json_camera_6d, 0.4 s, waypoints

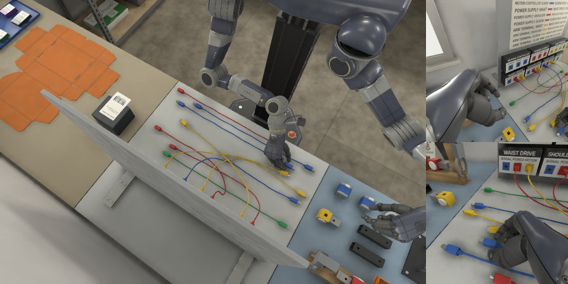R 287 85 1083, 52 61 60, -56 77 -30, 12, tips 15 27 124, 15 66 125, 6 43 74, -10 41 66, -21 40 59. L 431 194 758, -48 -3 87, 73 -56 39, 12, tips 14 -28 124, 15 -66 126, 6 -43 74, -10 -40 66, -22 -39 60. Base. Camera 1056, -3 -38 -92
{"right": {"position": [0.287, 0.085, 1.083], "rotation": [0.649, 0.177, -0.740, -0.556, 0.774, -0.304], "gripper": 0.012, "thumb": [0.015, 0.027, 0.124], "index": [0.015, 0.066, 0.125], "middle": [0.006, 0.043, 0.074], "ring": [-0.010, 0.041, 0.066], "little": [-0.021, 0.040, 0.059]}, "left": {"position": [0.431, 0.194, 0.758], "rotation": [-0.477, -0.830, -0.290, 0.734, -0.558, 0.388], "gripper": 0.012, "thumb": [0.014, -0.028, 0.124], "index": [0.015, -0.066, 0.126], "middle": [0.006, -0.043, 0.074], "ring": [-0.010, -0.040, 0.066], "little": [-0.022, -0.039, 0.060]}, "base": [0.000, 0.000, 0.000]}

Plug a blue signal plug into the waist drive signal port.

{"right": {"position": [0.287, 0.085, 1.083], "rotation": [0.649, 0.177, -0.740, -0.556, 0.774, -0.303], "gripper": 0.006, "thumb": [0.015, 0.031, 0.124], "index": [0.015, 0.062, 0.125], "middle": [0.006, 0.043, 0.074], "ring": [-0.010, 0.040, 0.065], "little": [-0.022, 0.040, 0.059]}, "left": {"position": [0.431, 0.194, 0.758], "rotation": [-0.477, -0.830, -0.290, 0.734, -0.558, 0.388], "gripper": 0.011, "thumb": [0.014, -0.027, 0.124], "index": [0.015, -0.066, 0.126], "middle": [0.006, -0.043, 0.074], "ring": [-0.010, -0.040, 0.066], "little": [-0.021, -0.039, 0.059]}, "base": [0.000, 0.000, 0.000]}
